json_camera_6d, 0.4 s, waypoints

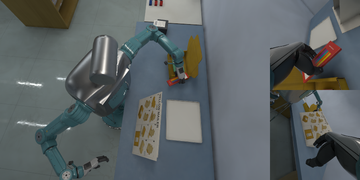R -214 478 910, 49 40 78, 73 -67 -11, 58, tips 15 10 124, 21 83 125, 4 83 125. L 346 -88 1112, 12 32 94, -39 -86 34, 44, tips 16 -17 124, 21 -76 125, 4 -76 125. Base. Camera 1920, -3 -35 -93
{"right": {"position": [-0.214, 0.478, 0.910], "rotation": [-0.476, -0.626, 0.618, 0.734, -0.670, -0.113], "gripper": 0.058, "thumb": [0.015, 0.010, 0.124], "index": [0.021, 0.083, 0.125], "middle": [0.004, 0.083, 0.125]}, "left": {"position": [0.346, -0.088, 1.112], "rotation": [-0.913, 0.408, -0.019, -0.390, -0.856, 0.338], "gripper": 0.044, "thumb": [0.016, -0.017, 0.124], "index": [0.021, -0.076, 0.125], "middle": [0.004, -0.076, 0.125]}, "base": [0.000, 0.000, 0.000]}

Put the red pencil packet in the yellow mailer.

{"right": {"position": [-0.214, 0.478, 0.910], "rotation": [-0.475, -0.625, 0.619, 0.734, -0.670, -0.114], "gripper": 0.058, "thumb": [0.015, 0.010, 0.124], "index": [0.021, 0.083, 0.125], "middle": [0.004, 0.083, 0.125]}, "left": {"position": [0.346, -0.088, 1.111], "rotation": [-0.913, 0.409, -0.018, -0.390, -0.857, 0.336], "gripper": 0.030, "thumb": [0.016, -0.036, 0.120], "index": [0.021, -0.064, 0.123], "middle": [0.004, -0.070, 0.123]}, "base": [-0.003, -0.001, 0.154]}
